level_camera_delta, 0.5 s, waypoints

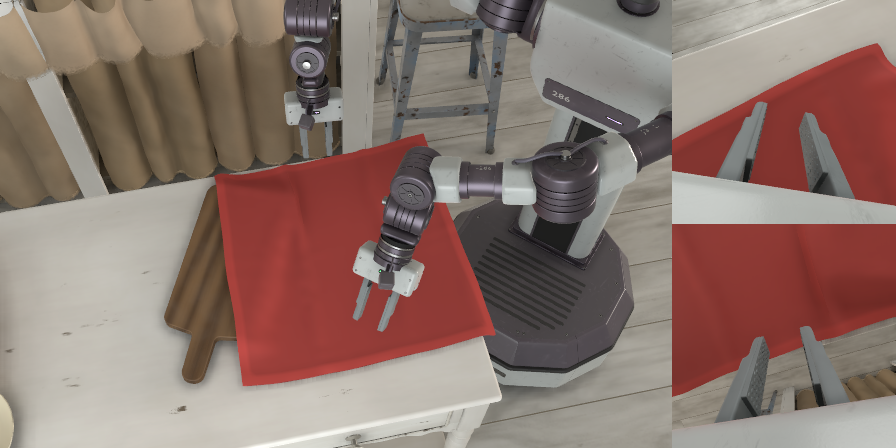R -51 1332 987, 4 95 -32, -99 0 -12, 36. L 45 1328 612, -28 79 -55, -88 1 47, 38. Camera 2175, -1 85 52, 100 1 0

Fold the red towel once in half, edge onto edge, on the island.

R510504499501501500503 L496508479497491503500
